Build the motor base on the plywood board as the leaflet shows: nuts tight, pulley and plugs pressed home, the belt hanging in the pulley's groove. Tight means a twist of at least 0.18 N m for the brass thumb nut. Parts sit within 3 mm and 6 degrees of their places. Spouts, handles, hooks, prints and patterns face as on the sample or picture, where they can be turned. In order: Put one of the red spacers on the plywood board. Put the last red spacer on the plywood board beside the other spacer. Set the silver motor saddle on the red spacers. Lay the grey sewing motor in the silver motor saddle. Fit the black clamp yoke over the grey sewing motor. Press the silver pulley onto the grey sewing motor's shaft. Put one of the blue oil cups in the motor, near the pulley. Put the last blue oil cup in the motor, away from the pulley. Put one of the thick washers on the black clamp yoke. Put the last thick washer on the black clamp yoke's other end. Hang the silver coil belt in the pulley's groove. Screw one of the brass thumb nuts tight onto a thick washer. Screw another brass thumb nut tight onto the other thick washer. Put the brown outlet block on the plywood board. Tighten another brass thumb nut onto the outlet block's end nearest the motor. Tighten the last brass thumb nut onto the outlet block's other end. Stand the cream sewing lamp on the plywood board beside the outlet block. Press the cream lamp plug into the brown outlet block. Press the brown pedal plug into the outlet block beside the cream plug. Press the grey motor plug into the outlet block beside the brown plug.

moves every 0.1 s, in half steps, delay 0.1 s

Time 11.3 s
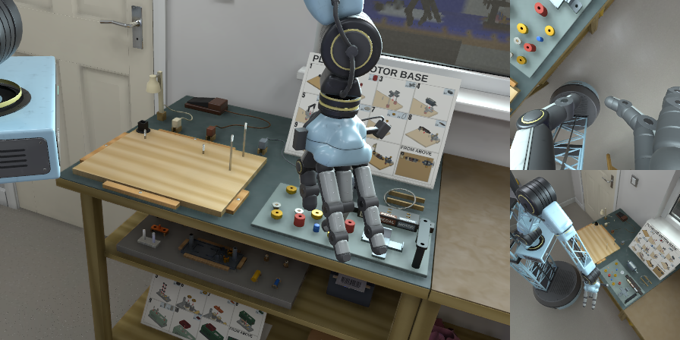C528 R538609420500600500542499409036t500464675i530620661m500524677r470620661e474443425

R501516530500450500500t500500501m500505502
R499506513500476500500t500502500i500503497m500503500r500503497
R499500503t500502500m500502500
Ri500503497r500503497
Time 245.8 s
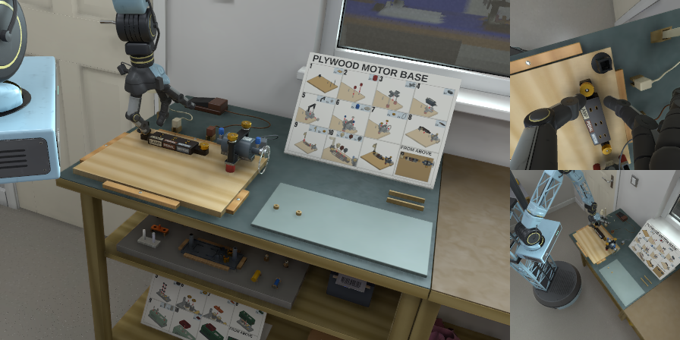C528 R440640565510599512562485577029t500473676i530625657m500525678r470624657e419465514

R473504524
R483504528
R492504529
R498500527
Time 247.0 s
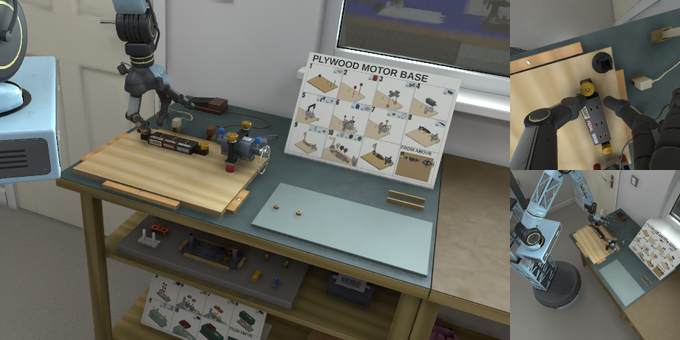C528 R440640565510599512562484577029t500473676i530625657m500525678r470623659e419465514

R473504524
R482504529
R490504530t500501500
R496500527
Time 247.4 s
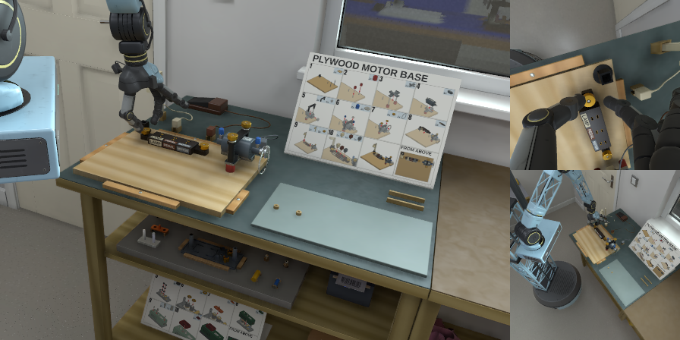C528 R435640568510599511562485577031t500471676i530625657m500525678r470623659e415465516

R498488527t500503500
R507482506r500503497
R528486458
R539500437
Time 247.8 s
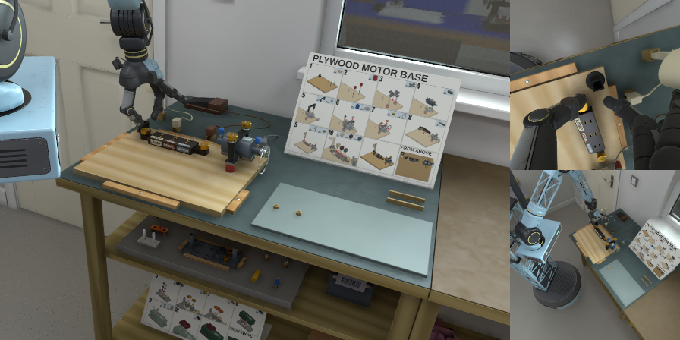C528 R436638571510599512562485577029t500473676i530625657m500525678r470623659e416464514

R525516466
R501520502
R480512515
R473504513t500499500
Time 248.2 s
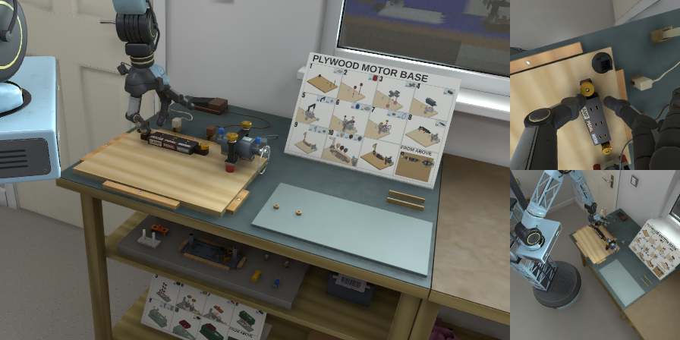C528 R440640565510599512562484577029t500473676i530625657m500525678r470622659e419465514

R472504522
R478504531
R485504536
R492502533
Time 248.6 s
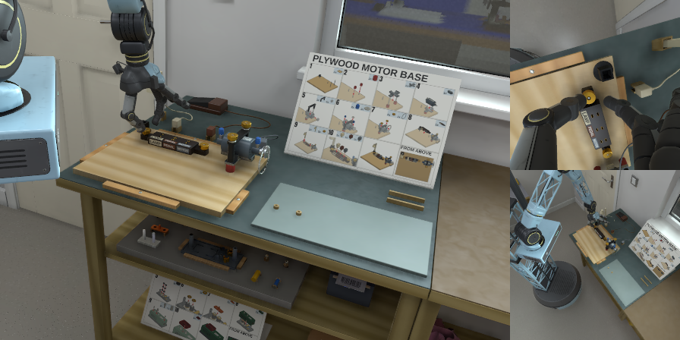C528 R436640567510599511562485577029t500472675i530625657m500525678r470622659e415465516

R495490530t500501501
R499486507502486499500
R504494466502450499500
R508506445502422499500t500501500
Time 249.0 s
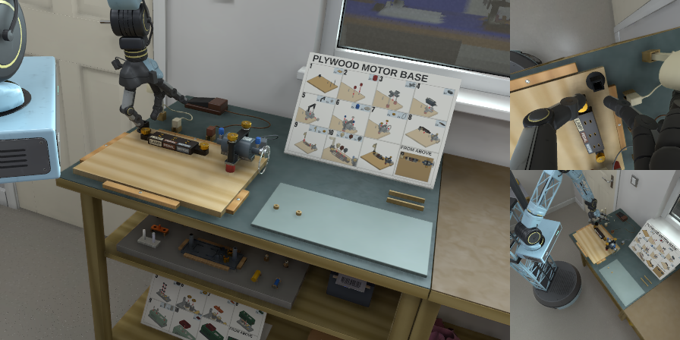C528 R435638572509599512559485579030t500472676i530625657m500525678r470622659e415465516

R508508460501414502500
R499504487501416502500
R498506501500444500500
R500518500500478500500
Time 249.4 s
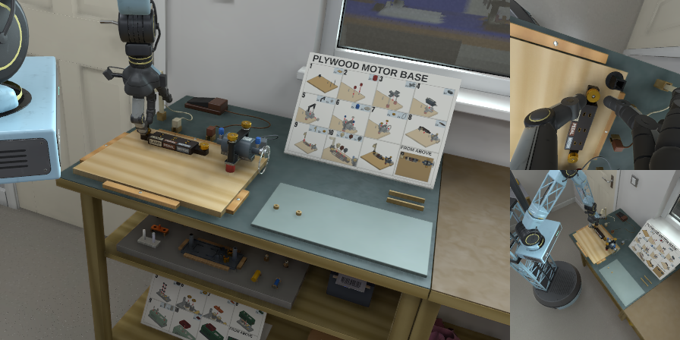C528 R436639564501599516505484599029t500473676i530624657m500525678r470622659e433464510

R500524500
R500520500500500500500
R502510499
hold
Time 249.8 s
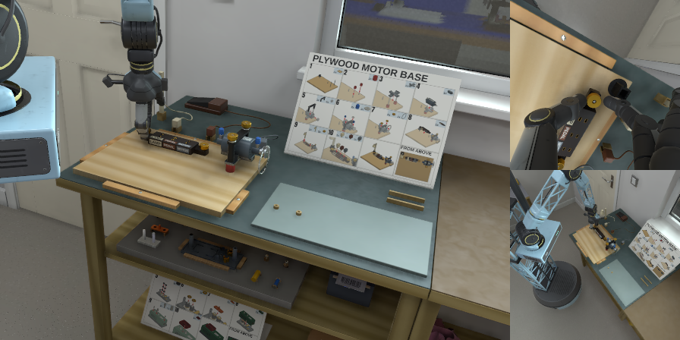C528 R435643565499599516495484599029t500473676i530624657m500525678r470622659e436467512

hold
R502502499t500503500m500497500r500502498
Rt500505500m500494500
Rt500501500
Rm500494500r500503497
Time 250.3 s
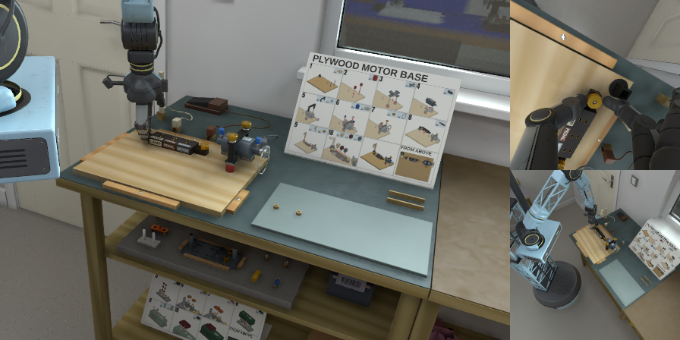C528 R436644564499599516495484599024t500475676i530624657m500523678r470622660e436467512

Rt500509497i500498502m500487495r500502498
Rt500521492i500494505m500471486r500499501
Rt500531486i500493506m500458476r500495504
R500500500t500527488i500492506m500463480r500492506
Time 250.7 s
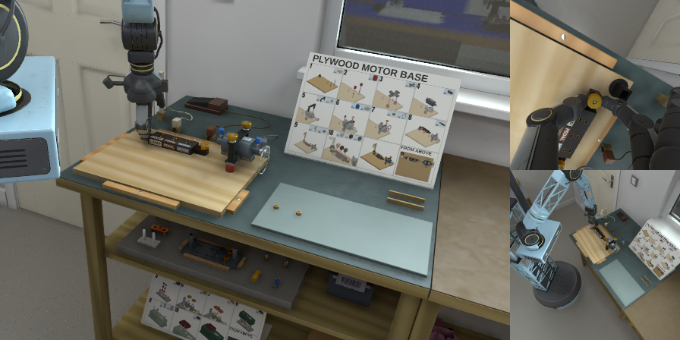C528 R436644564499599516495484599019t500477676i530621660m500519678r470620662e436467512

R500500500500510500500t500524490i500492506m500466482r500491506
R498500501500538500500t500526488i500492506m500462479r500492506
R496500501500562500500t500529486i500492505m500458475r500492505
R494498502502570499500i500492505r500492505
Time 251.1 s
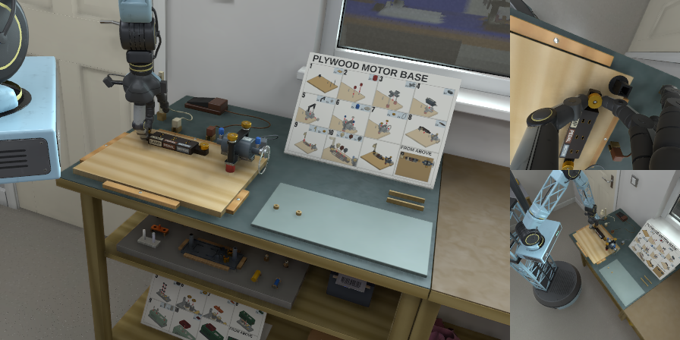C528 R436644564502599515513485598019t500478675i530612668m500520678r470610669e432467513

R497498503502560499500i500492505r500497502
R497498503502534499500i500492505m500458476r500496502
hold
hold
